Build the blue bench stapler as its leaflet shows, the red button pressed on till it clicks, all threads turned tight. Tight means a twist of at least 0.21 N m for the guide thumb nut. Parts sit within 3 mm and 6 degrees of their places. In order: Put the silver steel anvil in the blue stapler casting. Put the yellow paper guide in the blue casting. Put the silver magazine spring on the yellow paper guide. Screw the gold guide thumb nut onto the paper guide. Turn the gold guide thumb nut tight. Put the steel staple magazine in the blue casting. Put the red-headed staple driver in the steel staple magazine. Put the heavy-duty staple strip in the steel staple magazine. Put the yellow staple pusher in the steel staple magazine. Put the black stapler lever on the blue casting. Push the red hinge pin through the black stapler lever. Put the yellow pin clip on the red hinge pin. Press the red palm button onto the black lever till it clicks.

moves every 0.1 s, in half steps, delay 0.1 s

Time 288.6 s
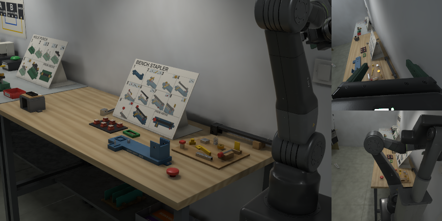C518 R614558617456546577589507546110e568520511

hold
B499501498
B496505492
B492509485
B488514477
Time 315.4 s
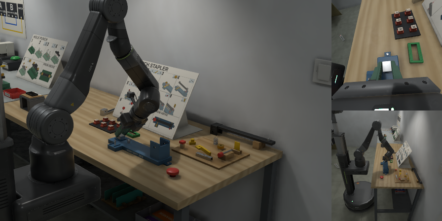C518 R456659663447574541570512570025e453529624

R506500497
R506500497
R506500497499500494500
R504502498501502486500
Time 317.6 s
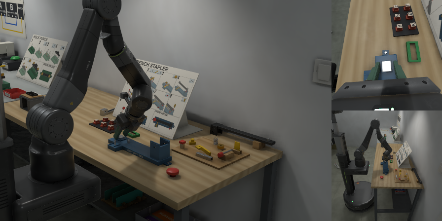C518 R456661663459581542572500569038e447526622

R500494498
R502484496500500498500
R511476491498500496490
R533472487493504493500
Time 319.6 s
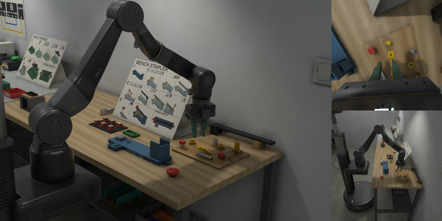C518 R537653643498600503590501545028e469537620

R506504497496502496500
R500502500
R498502500
hold
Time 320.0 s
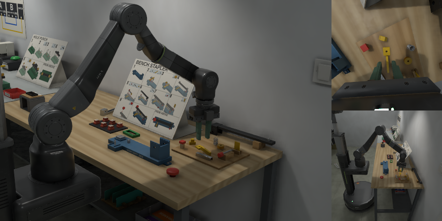C518 R539654642500600500590500543028e469538620

hold
hold
R498512500
R500528500500502500500
R500536500
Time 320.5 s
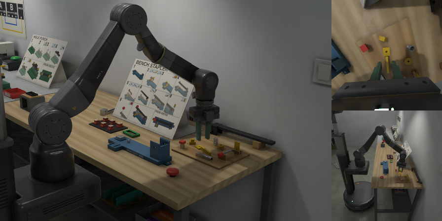C518 R539656642500600500590500543028e471540621

R500536500500502498500
R498530498
R498520500
R498508500
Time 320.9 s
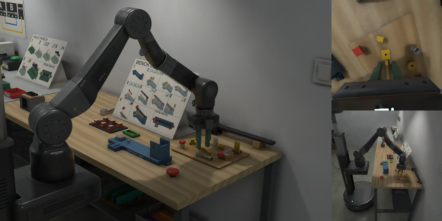C518 R539664642500600500591500542028e473543623

hold
hold
R498500498500500500472
hold
hold
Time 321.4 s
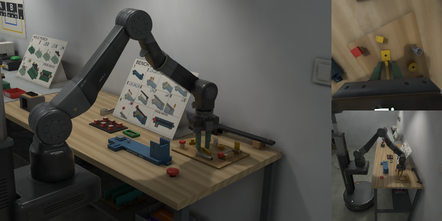C518 R539665642500600500591500542028e474543623

hold
hold
R498498500
hold
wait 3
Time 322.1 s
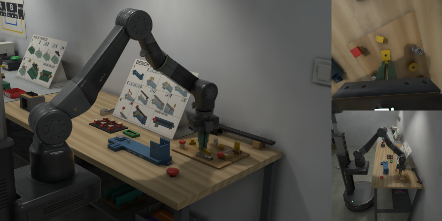C518 R539665642500600500591500542007e474543623

R498484500
R496464500
R482442502
R468428503500496500500
R452434505500482500500
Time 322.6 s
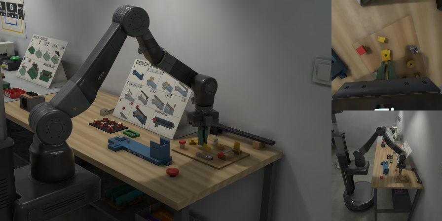C518 R538658642500600500591500542007e470539621

R440448506500470500500
R437464508500466500500
R439474508498464500500
R439484508498462502500
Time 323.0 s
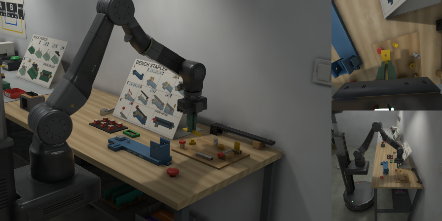C518 R524645644501600500579499561007e455528618

R438488506500464502500
R438492506500464500500
R438494506500464500500
R440498508500464500500
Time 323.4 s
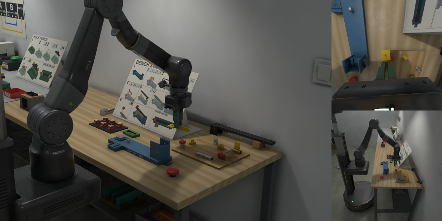C518 R511643645501600500558500581007e446523616

R442500508500464500500
R442502506500464500500
R440502506500464502500
R442504506500464502500
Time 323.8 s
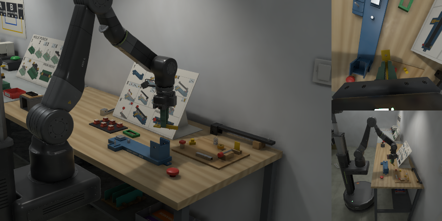C518 R498644647501600500534500594007e438520615

R444506506500464500500
R444508506500464500500
R444508506502464500500
R444508506500464500500
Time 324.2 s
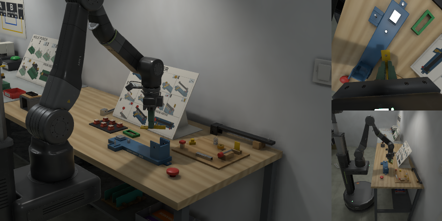C518 R486645648501600500506500600007e432518614

R446510505500464500500
R448512505500462502500
R450512505500464502500
R452512507500464500500
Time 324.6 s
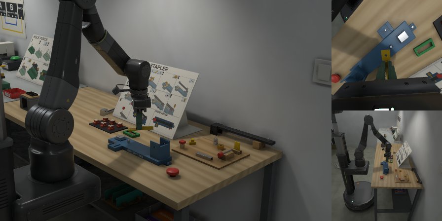C518 R474648650500600500477500597007e427517614

R452514505500464500500
R454514505500464502500
R460514504500464502500
R466516503500466500500
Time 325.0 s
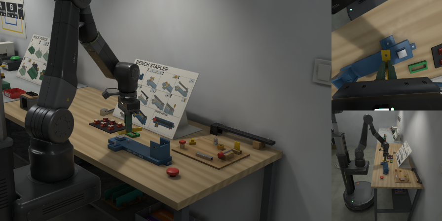C518 R465651651500600500455500589007e425517615

R472514503502470500500
R480512502500476500500
R488510501500482500500
R494506499500488500500
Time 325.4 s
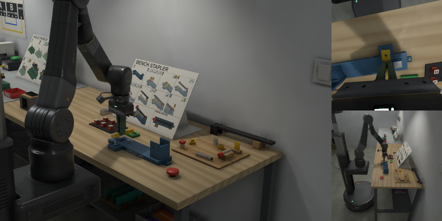C518 R459654652500600500434500575007e423518617

R498502498500494500500
R500500498500496500500
hold
R500500500
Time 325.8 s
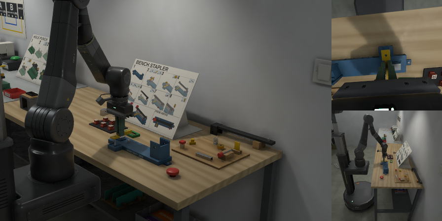C518 R458655652500600500430500571007e423518617

R500500500
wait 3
R500502498
R500506498500500502500
R500508498
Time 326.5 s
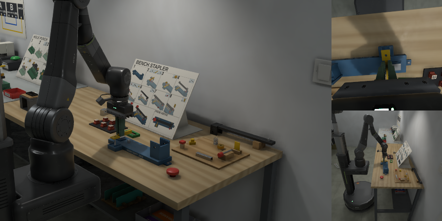C518 R458655652500600500430500572007e424518618

R500510498
R500510498
R500510500
R500510500
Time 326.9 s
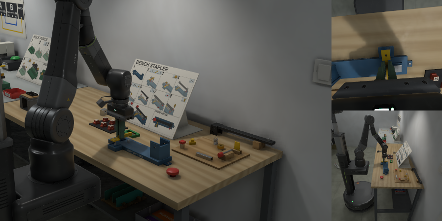C518 R458658652499600500430499572007e425519621

R498510498
R498508500504500502500
R498508502511500509500
R500508500511500511500
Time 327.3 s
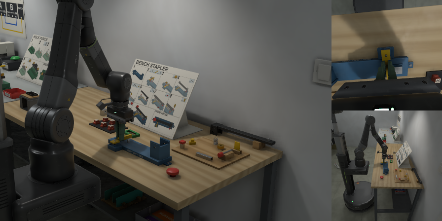C518 R458660652498600502430497571007e427520622

R500508500
R498506498
R500502498
R502500496
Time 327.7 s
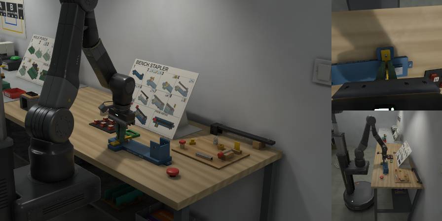C518 R458661652494600506430492571007e428520622

R503500494
R502500496498500498500
R502502496493500495500
R502502498493500493500
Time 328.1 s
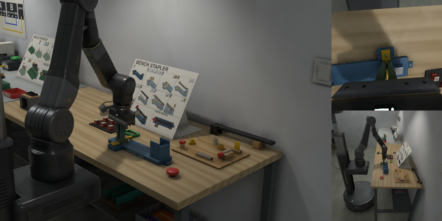C518 R458662652494600505431493572007e428520623

R502502498493500493500
R500502498493500493500
R498504498
hold
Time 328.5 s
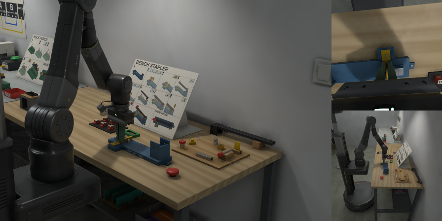C518 R458662652500600500431500572007e427521624

hold
hold
R500502500500500500510
hold
hold
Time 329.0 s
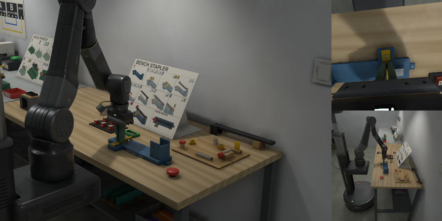C518 R458662652500600500431500572007e427521624

hold
hold
hold
R500492498
R500480498
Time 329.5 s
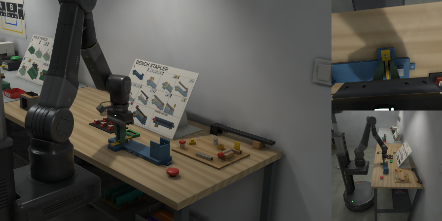C518 R458662652500600500431500572017e427521624

R502474498498494502500
R504476498494482505500
R514478501491470507521
R530476499487462509500
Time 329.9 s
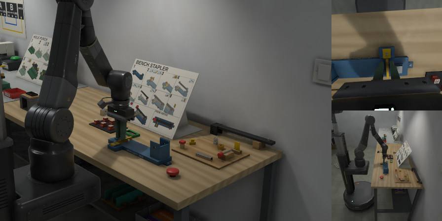C518 R459657651498600497424500565017e426519621

R544476498485454512500
R554476499483450510500
R560476500481448508500
R566476499478448504500
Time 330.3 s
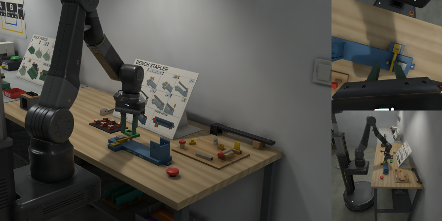C518 R470652652493598483406500534038e432522624

R572478499480448502500
R574478501480448502500
R576478500478448498500
R579480502480448496500
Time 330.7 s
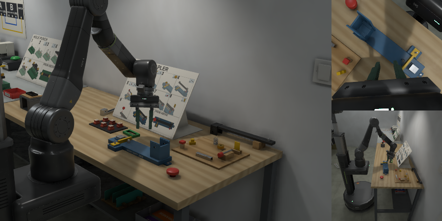C518 R486647652501594466400499495038e438526630

R583480502481448494500
R585482502481448492500
R585484504481448490500
R585486506483448488500
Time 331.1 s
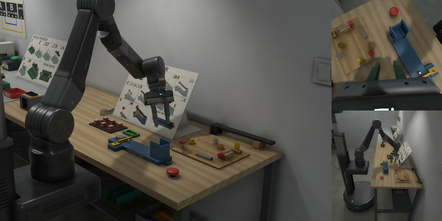C518 R505643653521588457410500456038e443530634

R587486507482448486500
R589490507484446485500
R589494509486446483500
R587496509488448481500
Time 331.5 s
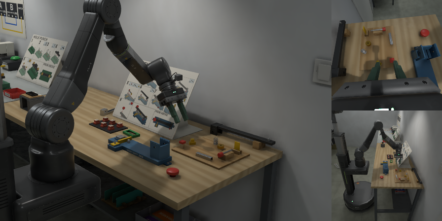C518 R524640655546579459435499424038e448532635

R586502512492448481500
R584508512494448480500
R569516511494456484500
R551522509497464488500
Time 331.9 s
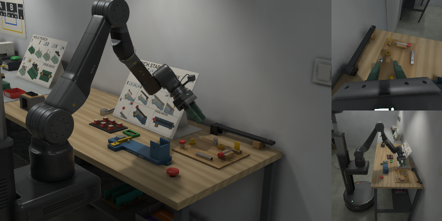C518 R544642658569568476468499405038e457536632

R535526507501476490500
R524532502502488496500
R516528500
R508518499
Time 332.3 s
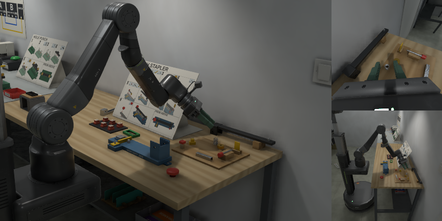C518 R551648659575565486482499402038e464540631

R502508498
R498504498
R498502500
hold
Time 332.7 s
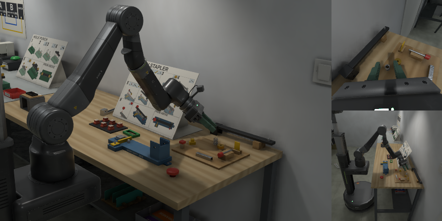C518 R552650659575565486482500402038e465541631

hold
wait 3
R504512498
R508526497
R512534497
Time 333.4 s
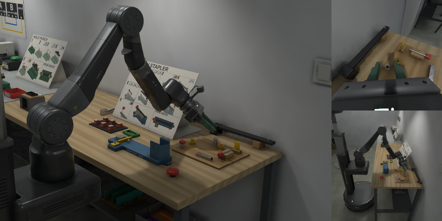C518 R553652659575565486482500402038e467543632

R510536497
R508530497
R506520497
R502508498
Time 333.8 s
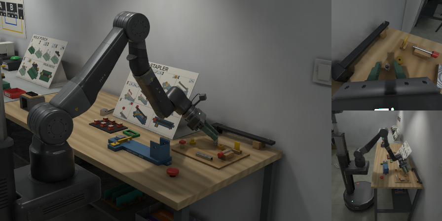C518 R555659658575565486482500402038e472547633

hold
hold
R498498500500500498472
hold
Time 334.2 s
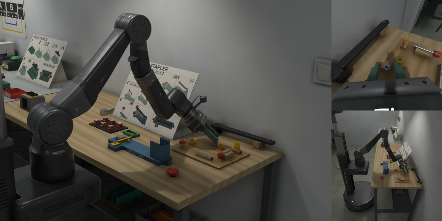C518 R556660658575564486482500402038e472548634

hold
hold
hold
hold
hold
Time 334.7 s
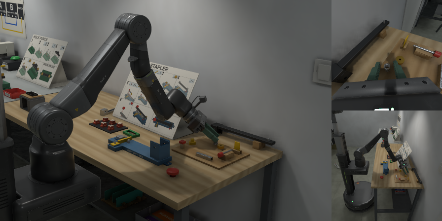C518 R556660658576564486482500402025e472548634

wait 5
R500500498
hold
hold
R496486500
R490472499
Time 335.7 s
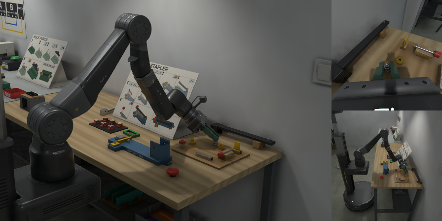C518 R556659658576564486482500402017e472547633

R466464497500502500500
R439462494
R419466494500502500500
R407474493500504500500
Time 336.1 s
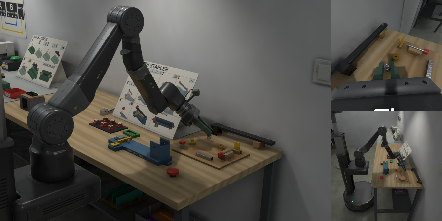C518 R544652657575564485481500402017e462539632

R401480492500504500500
R401484492500504500500
R401486492
R401490494500504500500
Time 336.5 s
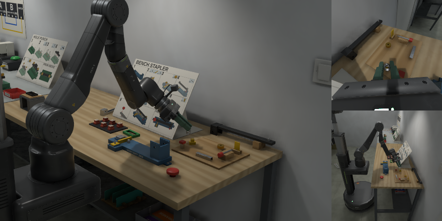C518 R522648656575564484479500402017e449531632

R399492494
R399494492
R399498492500504502500
R401500492
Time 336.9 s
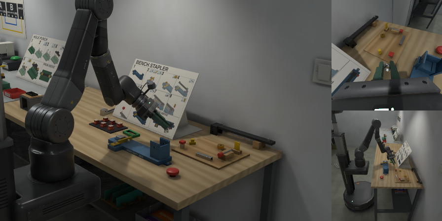C518 R500647654575564482476500403017e436527633

R401502492498504500500
R403506492
R411510495500502500500
R421514494500504500500
